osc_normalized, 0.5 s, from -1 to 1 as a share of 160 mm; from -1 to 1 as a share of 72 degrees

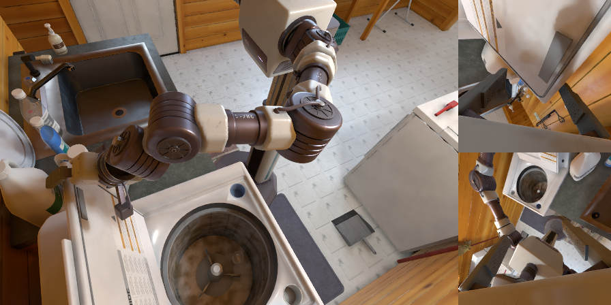R 313 32 1716, 4 43 -90, 64 -70 -30, 104. L 723 317 1346, 60 -38 -70, 76 0 65, 104. Camera 579 635 1834, -30 -46 -84, -90 43 9

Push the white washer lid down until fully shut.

[-0.002, -0.001, 0.001, 0.000, 0.000, 0.000, -1.00, -0.306, -0.019, 0.029, -0.037, 0.030, -0.026, -0.54]
